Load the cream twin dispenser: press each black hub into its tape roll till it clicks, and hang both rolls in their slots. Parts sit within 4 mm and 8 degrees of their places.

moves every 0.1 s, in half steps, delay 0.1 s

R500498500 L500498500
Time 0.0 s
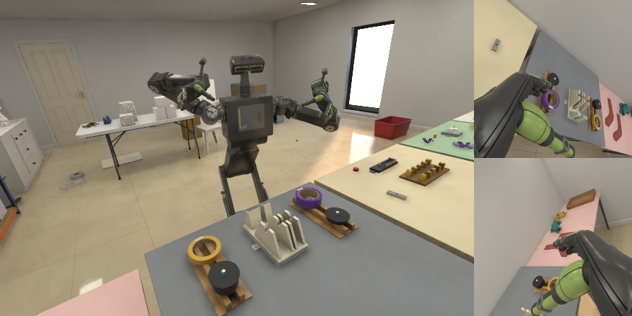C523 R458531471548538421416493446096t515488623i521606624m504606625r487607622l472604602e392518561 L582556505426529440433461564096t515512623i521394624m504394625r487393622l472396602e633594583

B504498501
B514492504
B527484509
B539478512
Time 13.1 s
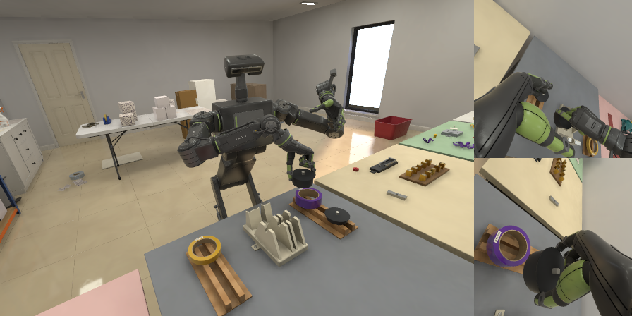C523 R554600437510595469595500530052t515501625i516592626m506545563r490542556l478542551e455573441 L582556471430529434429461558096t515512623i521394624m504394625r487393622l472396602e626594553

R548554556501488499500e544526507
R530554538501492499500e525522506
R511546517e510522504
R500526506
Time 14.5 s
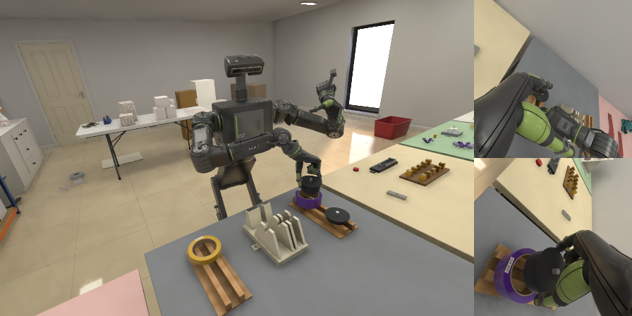C523 R562613445512595470593499536052t515501625i515591626m506545563r489543556l478542551e460579442 L582556471430529434429461558096t515512623i521394624m504394625r487393622l472396602e626594553

R493514504493500499500
R487528507487500499500
R489530506489500497500
R494522503493500499500
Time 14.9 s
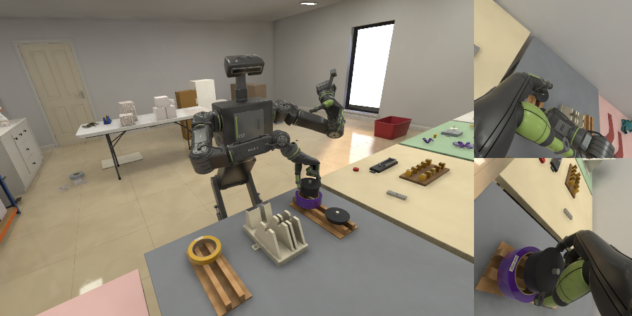C523 R561617446513593465593501536052t515501625i515591626m506545563r489543556l478542551e458582442 L582556471430529434429461558096t515512623i521394624m504394625r487393622l472396602e626594553

R496520501
R499518501
R499518501
R497514500
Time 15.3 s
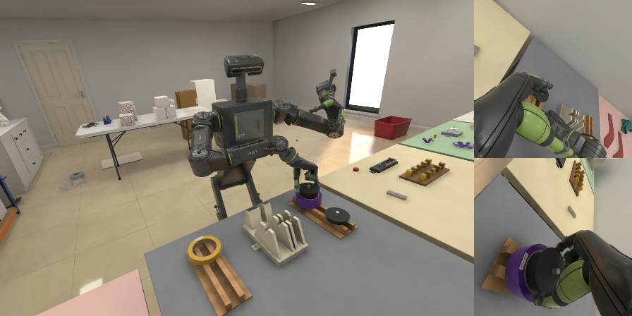C523 R560622446513592463593501536052t515501625i515591626m506545563r489543556l478542551e458584443 L582556471430529434429461558096t515512623i521394624m504394625r487393622l472396602e626594553

R497508500
hold
hold
Rt500511501i501490501
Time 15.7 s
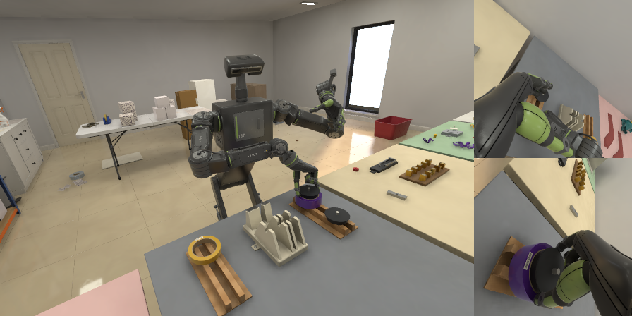C523 R560623446513592463593501536052t515501625i515591626m506545563r489543556l478542551e458585443 L582556471430529434429461558096t515512623i521394624m504394625r487393622l472396602e626594553

Rt500504500i500497500
Rt500499500i500501500
Rt500497500i500503500
Rt500495500i500504500
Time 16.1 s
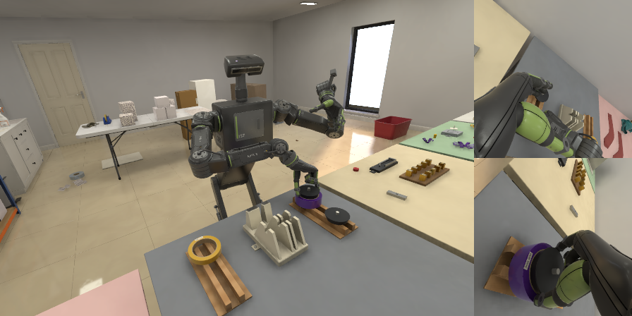C523 R560624445513592463593501536056t515498625i515594625m506545563r489543556l478542551e458585443 L582556471430529434429461558096t515512623i521394624m504394625r487393622l472396602e626594553

Rt500492499i500509499m500499505r500499502l500499501
Rt500494499m500500506r500498506l501498505
Ri500504499m500500506r500499504l500499504
Rm500500506r500499503l500499503
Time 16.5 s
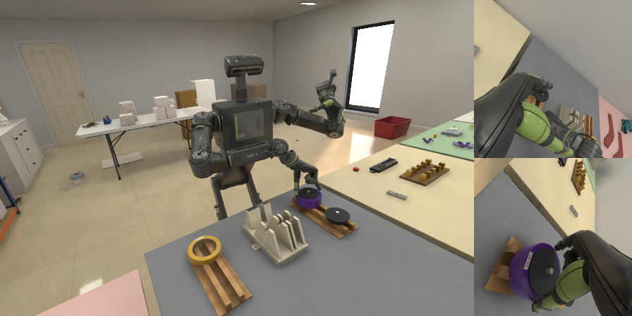C523 R560624446513592463593501536067t515491624i515603625m506544568r490541560l478540554e458585443 L582556471430529434429461558096t515512623i521394624m504394625r487393622l472396602e626594553

Rm500499505r500500502l500500502
Rm500499504
Rr500500502l501500502
Rr500500502
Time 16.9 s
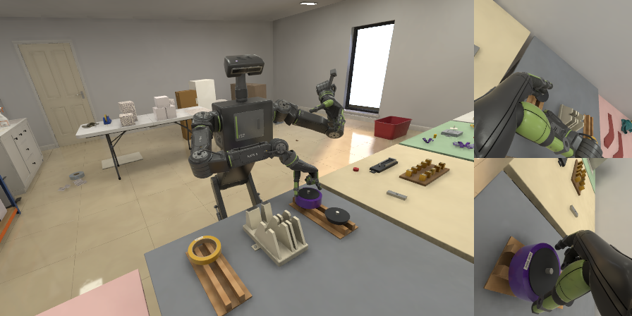C523 R560624446513592463593501536067t515491624i515602624m506543574r490541564l478540558e458585443 L582556471430529434429461558096t515512623i521394624m504394625r487393622l472396602e626594553

Rr500500502l501500502
Rr500500502
hold
hold
Rr500499501l500499501
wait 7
R497488500507500501500
R497476497514500503500
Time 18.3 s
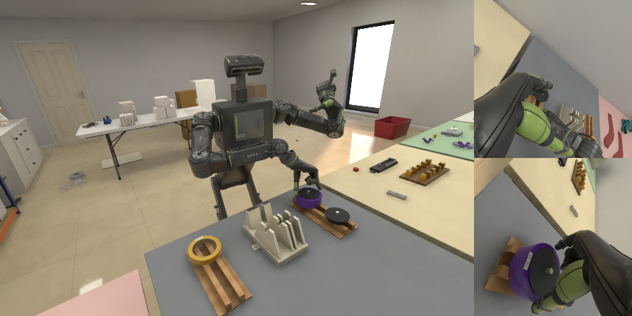C523 R560623446512593465593501536067t515491624i515602624m506543574r490540566l478539560e458584443 L582556471430529434429461558096t515512623i521394624m504394625r487393622l472396602e626594553

R499468496511500503500
R499468496
R497478500
hold
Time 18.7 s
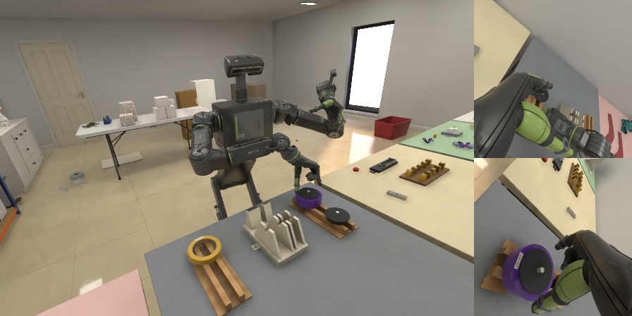C523 R560617445511595470593501536067t515491624i515602624m506543574r490540566l478539560e459581442 L582556471430529434429461558096t515512623i521394624m504394625r487393622l472396602e626594553

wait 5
Rt503502501m500500501
Rt528518502i502511496m499501515r500500502
Rt553548491i506527487m498524543r499507531l500500511
Rt555575471i509534479m498575546r495546554l493520539
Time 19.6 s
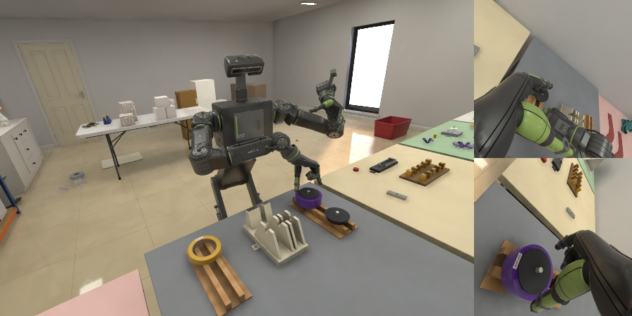C523 R560617445511595470593501536056t544508625i517614620m505545593r490539574l478538562e459581442 L582556471430529434429461558096t515512623i521394624m504394625r487393622l472396602e626594553

Rt523586455i509528478m499606512r492591537l483560539
Rt491569459m500585484r494594503l478580512
Rr498556482l487560491
Rt484516491i501502497m500504496r500518487l495523489
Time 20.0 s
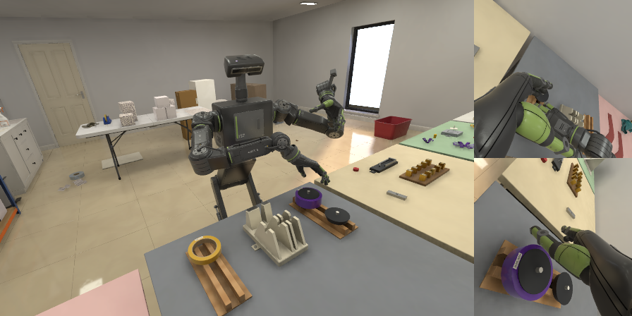C523 R560617445511595470593501536031t565598577i526639602m504650605r483636607l459613594e459581443 L582556471430529434429461558096t515512623i521394624m504394625r487393622l472396602e626594553

Rt493497504i495483514m500481513r500500499l499504497
Rt493481511i491450526m499433520r502460516l501485509
Rt485466512i492424521m501403488r505415501l510448510
Rt474457503i496434509m502419460r507411466l518426482
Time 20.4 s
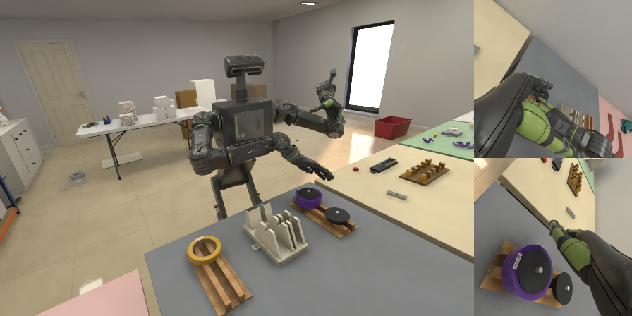C523 R560617445511595470593501536001t554590585i518607623m503606625r484615617l460608597e459581443 L582556471430529434429461558096t515512623i521394624m504394625r487393622l472396602e626594553

Rt471461494m503460456r505446449l516442463
Rr503484462l511475463
Rt491489496i500496499m500497493
Rt496495498m500499494r500499495l501499494
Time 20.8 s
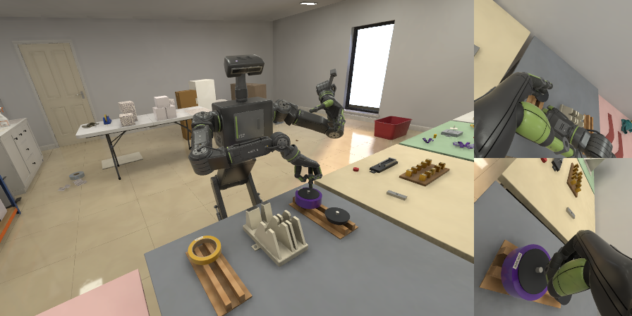C523 R560617445511595470593501536000t524547582i517555627m506544580r490541569l477538566e459581443 L582556471430529434429461558096t515512623i521394624m504394625r487393622l472396602e626594553

R499504501t498497499i501494498m500500495l500500496
R500516500i501494498l500501496
R499524499
R499522499
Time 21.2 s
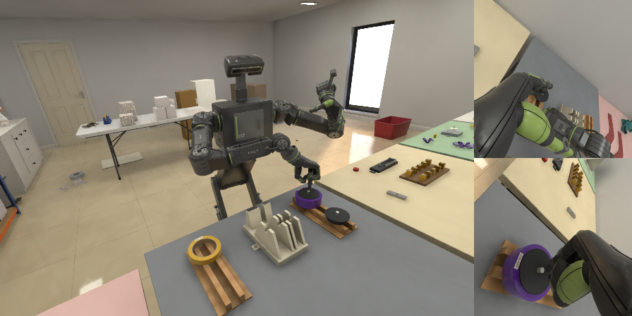C523 R561620445511595470593501536000t522544581i517549625m506543575r490540566l477539560e459583443 L582556471430529434429461558096t515512623i521394624m504394625r487393622l472396602e626594553

R496520499i499503501
R493528499i499503501
R492536497
R492542494
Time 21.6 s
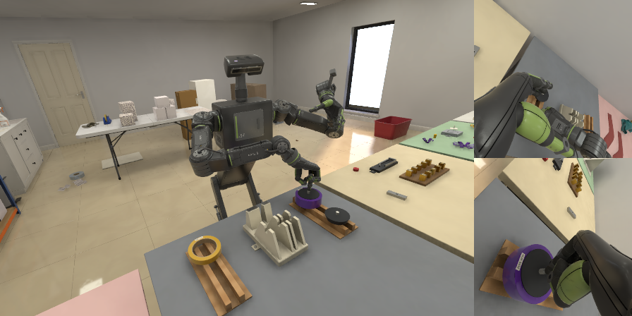C523 R561621445513594469593499536000t521544581i518546623m506543575r490540566l477539559e459584443 L582556471430529434429461558096t515512623i521394624m504394625r487393622l472396602e626594552

R490544496
R489544494
hold
hold
R489526497
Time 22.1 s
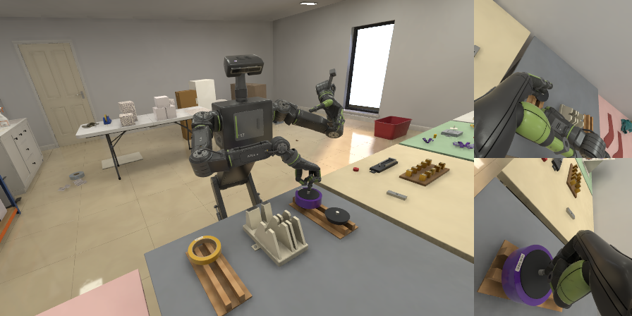C523 R562621445514594469593498536000t521544581i518544623m506543575r490540566l477539559e459585443 L582556472430529434429461558096t515512623i521394624m504394625r487393622l472396602e626594552

R487508499i499507502
R492490500i499507502
R494476503i499507502
R499474504i500501501
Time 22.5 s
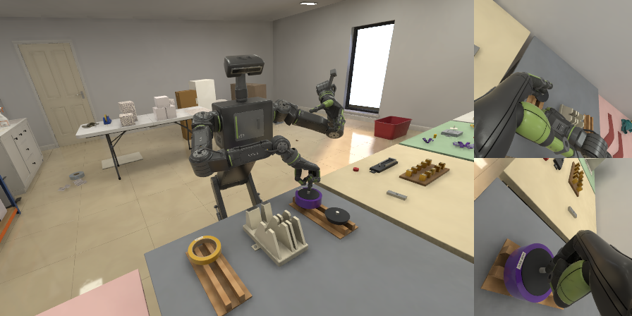C523 R561620444511595470593500536000t521544581i517551625m506543575r490540566l477539559e459583443 L582556470430529435429461558096t515512623i521394624m504394625r487393622l472396602e626594552

R497486506i500500501
Ri500497500
Ri500496499
hold
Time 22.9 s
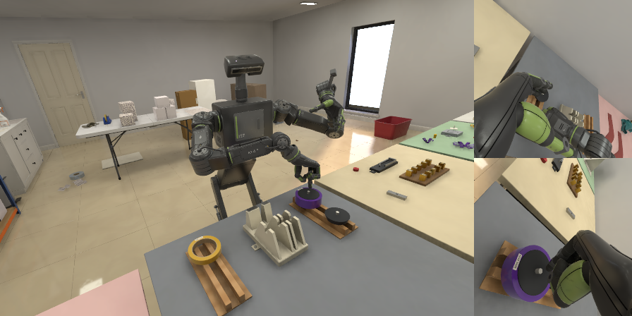C523 R561617445511595470593500536000t521544581i517550625m506543575r490540566l477539559e459582443 L582556471430529434429461558096t515512623i521394624m504394625r487393622l472396602e626594552

Rt499501508i499506502
Rt498492529i498526504
Rt495468542i498545501l501500500
Rt495449533i499548497
